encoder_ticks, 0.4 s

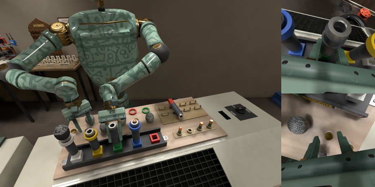R joints 65 45 -83 111 83 -87 63, 444 -165 51, 22 13 -97, 50 -86 0, 45. L joints 83 3 -114 83 48 -82 131, 571 -26 79, 79 -2 -61, -2 -100 0, 32. Torso joints 409. Base. Camera 902 18 523, -80 17 -58, 23 97 -4
2788,2560,1107,3315,2989,1057,2766,45,2995,2083,750,2994,2591,1109,3536,32,409,0,0,2048

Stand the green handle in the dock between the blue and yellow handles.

2788,2559,1107,3314,2989,1057,2765,45,2983,2081,747,2982,2578,1118,3536,0,409,0,0,2048
